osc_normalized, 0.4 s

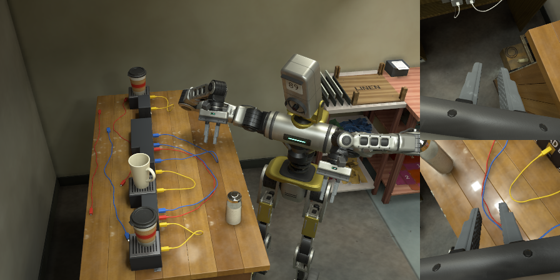R 345 -298 1299, 57 10 -82, 18 -98 0, 26. L 464 195 1286, 62 1 -78, 1 -100 0, 24. Base. Camera 1650 273 2411, -72 -32 -61, -40 92 0

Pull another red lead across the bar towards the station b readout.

[0.042, -0.394, -0.090, -0.001, -0.044, -0.278, 0.53, 0.000, 0.000, 0.000, 0.000, 0.000, 0.000, 0.56, 0.000, 0.000, 0.000]
